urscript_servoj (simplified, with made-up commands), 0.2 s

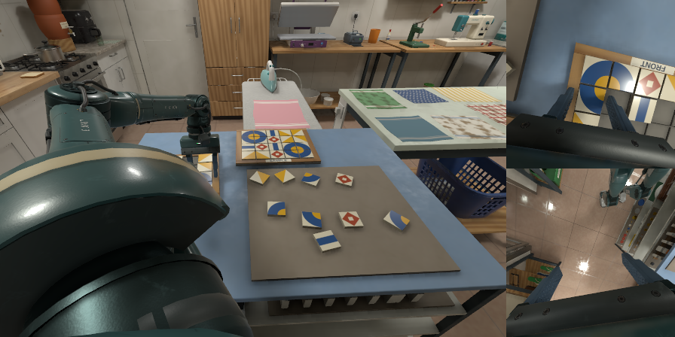R joints 13 116 14 116 -55 101 -150, 300 -375 1241, 0 0 -100, 0 100 0, 110. L joints 78 94 -98 72 -73 84 -143, 277 621 945, -13 -23 -96, -89 46 1, 60. Torso joints 465. Base. Head 55 38. Camera 79 71 1405, 45 65 -61, 82 -57 0
right: servoj([0.2249, 2.0189, 0.2375, 2.0256, -0.9565, 1.7671, -2.6229])
right: rq_move(0)
left: servoj([1.3697, 1.6340, -1.7113, 1.2535, -1.2827, 1.4724, -2.4882])
left: rq_move(117)
set_torso([0.465])
set_base([0.000, 0.000, 0.0000])
set_head([0.9593, 0.6615])

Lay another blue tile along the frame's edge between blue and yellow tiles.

right: servoj([0.2225, 2.0196, 0.2381, 2.0241, -0.9568, 1.7663, -2.6240])
left: servoj([1.3939, 1.6263, -1.6616, 1.2956, -1.3204, 1.5125, -2.3887])
left: rq_move(112)
set_base([0.000, 0.000, 0.0002])
set_head([0.9576, 0.6618])
